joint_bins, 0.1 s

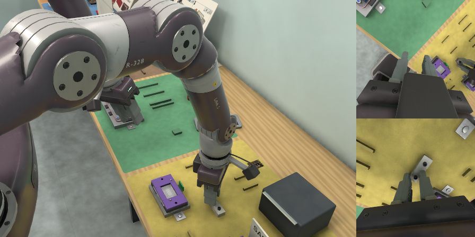R joints -18 76 7 73 -1 22 -113, 500 -43 26, 2 0 -100, -75 -67 -2, 20. L joints -1 -10 92 81 17 -1 19, 381 186 147, 32 0 -95, 55 -82 18, 33. Torso joints 859. Base. Camera 185 -504 674, 35 72 -60, 90 -43 0

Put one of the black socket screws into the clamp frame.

128 128 128 128 128 128 128 0 128 128 128 128 128 128 128 89 128 128 128 128
